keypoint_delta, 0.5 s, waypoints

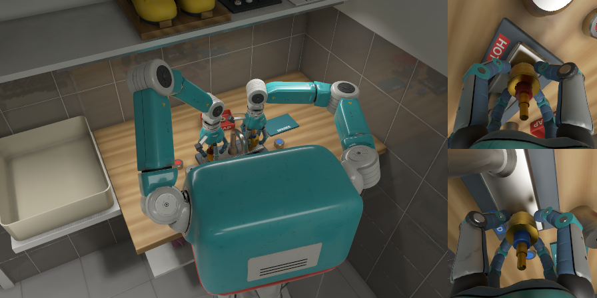R 108 970 1034, 0 100 0, 59 -1 81, 47, tips 0 -30 123, 30 0 123, 0 30 123, -30 0 123. L -44 969 959, 1 100 0, -96 1 -28, 47, tips 0 30 123, 30 0 124, 0 -30 124, -30 0 123. Base. Camera 1857, 0 70 71, 100 0 0

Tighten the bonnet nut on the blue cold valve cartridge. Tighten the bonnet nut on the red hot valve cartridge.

R500500500507500510492500489t500505500i496500500m500492500r508500500 L500499499512501503489501496t500497499i491500500m500509500r502500499 B500500500
